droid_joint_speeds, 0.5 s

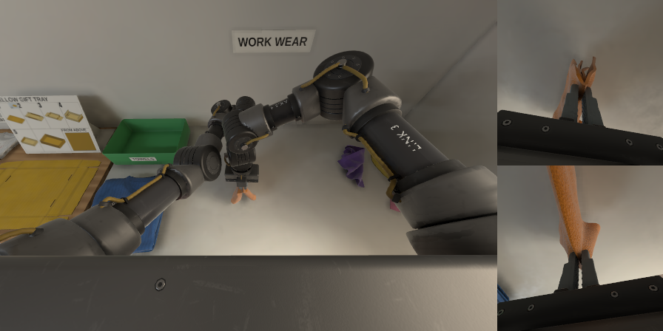R joints 93 -7 -114 99 -65 -1 17, 414 21 171, 0 0 -100, -4 -100 0, 7. L joints 55 -20 9 37 -84 -109 -89, 604 12 167, 0 0 -100, -5 -100 0, 8. Torso joints 843. Base. Head 0 56. Camera 121 0 747, 56 0 -83, 0 -100 0

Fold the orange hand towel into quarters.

[0.01, 0.00, 0.01, 0.01, -0.01, 0.01, 0.01, 0.95, 0.01, -0.02, 0.08, -0.01, -0.06, -0.08, 0.04, 0.96, -0.005, 0.000, 0.000, 0.000, 0.00, 0.00]
